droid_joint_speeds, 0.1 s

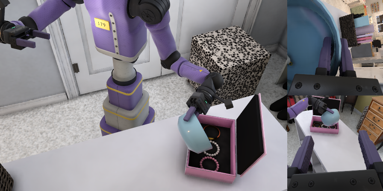R joints 52 36 -20 92 -49 84 -69, 349 -70 439, -19 98 -7, 94 20 27, 68. L joints -8 10 69 102 -93 78 -11, 263 402 217, 96 -15 -22, 10 -54 84, 11. Torso joints 464. Camera 799 510 904, -61 -31 -73, -45 89 -1

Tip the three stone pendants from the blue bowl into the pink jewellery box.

[0.00, 0.00, 0.00, 0.00, 0.00, 0.00, 0.00, 0.00, 0.12, -0.08, 0.26, -0.32, 0.27, -0.15, 0.03, 1.00, 0.000]
